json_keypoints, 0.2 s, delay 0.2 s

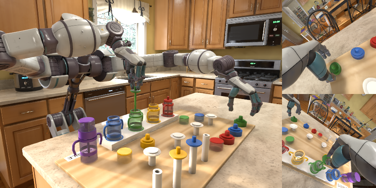R 656 -77 239, 1 0 -100, 100 -1 1, 0, tips 21 44 153, 24 71 155, 9 55 79. L 984 354 95, 0 0 -100, -100 0 0, 80, tips 21 -8 154, 34 -108 155, 9 -108 155. Base. Camera 1218 -667 373, -65 73 -21, 74 67 0
{"right": {"points": [654.5, -77.6, 358.8, 645.6, -77.1, 238.8, 665.6, -77.3, 238.9], "thumb": [21.0, 44.4, 153.0], "index": [24.3, 70.8, 154.8], "middle": [8.9, 54.9, 79.0]}, "left": {"points": [984.5, 354.8, 214.9, 934.3, 354.5, 95.0, 1034.0, 354.4, 94.7], "thumb": [21.0, -7.7, 153.6], "index": [34.1, -107.8, 154.8], "middle": [9.0, -107.8, 154.9]}, "base": [0.0, 0.0, 0.000]}

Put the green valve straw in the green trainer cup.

{"right": {"points": [651.1, -78.3, 290.9, 643.7, -77.0, 170.7, 664.1, -77.2, 171.1], "thumb": [22.3, 57.7, 149.1], "index": [26.4, 57.4, 150.0], "middle": [8.8, 54.3, 79.7]}, "left": {"points": [984.6, 354.9, 214.5, 934.1, 354.5, 94.7, 1034.3, 354.4, 94.3], "thumb": [21.0, -7.3, 153.6], "index": [34.1, -108.0, 154.8], "middle": [9.0, -108.0, 154.9]}, "base": [0.1, -0.1, 0.000]}
